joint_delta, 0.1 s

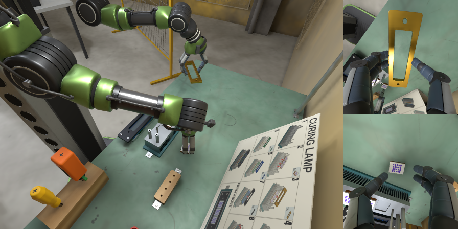R joints -7 14 62 40 -80 76, 530 -101 65, 5 -1 -100, 20 -98 2, 54, tips 0 -36 145, 12 35 147, -12 35 147. L joints -4 -4 101 -17 -62 -152, 497 222 162, -2 -1 -100, 93 36 -2, 44, tips 0 31 145, 12 -31 146, -12 -31 146. Torso joints 839. Base. Camera 543 -471 622, -13 66 -74, 98 20 1

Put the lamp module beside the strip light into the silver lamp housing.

R490487505512587633501t500500500i500501500m500501500 L500500501500499500485t500483495i500515496m500515496 B500500500
